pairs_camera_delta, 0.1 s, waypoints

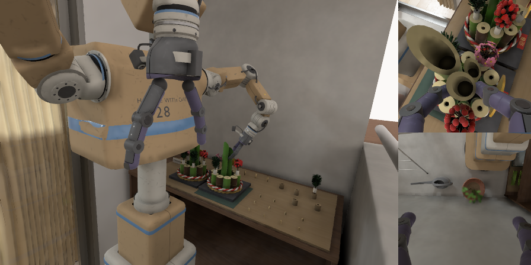R -39 19 323, -5 97 23, 59 -16 80, 126, tips 0 -74 146, 0 74 147. L 162 122 1110, -57 78 26, 15 -21 97, 21, tips 0 20 145, 0 -18 146. Base. Camera 560, 5 -97 -23

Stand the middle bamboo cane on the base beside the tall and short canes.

R: position x=-1 y=+1 z=+0 rotation rx=+0.0 ry=+0.0 rz=-0.1 | L: position x=+0 y=+3 z=+1 rotation rx=+0.0 ry=+0.1 rz=-0.3 grip=-14 thumb thumb_x=+0 thumb_y=-20 thumb_z=-8 index index_x=+0 index_y=+29 index_z=-14 | base forward=+0 left=+0 turn_left=+0.0
